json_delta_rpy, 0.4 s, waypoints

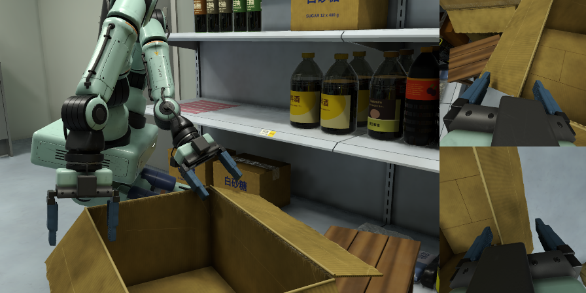R -5 -641 586, -4 -22 -97, -90 -42 14, 94. L 239 -379 593, 59 -43 -68, -74 -63 -24, 94. Camera 280 -1412 949, -4 97 -25, 100 3 -2

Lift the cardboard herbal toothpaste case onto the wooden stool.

{"right": {"position": {"x": -16.5, "y": -9.5, "z": -18.8}, "grip": 0.81}, "left": {"position": {"x": 22.4, "y": 5.0, "z": -19.6}, "grip": 0.94}}
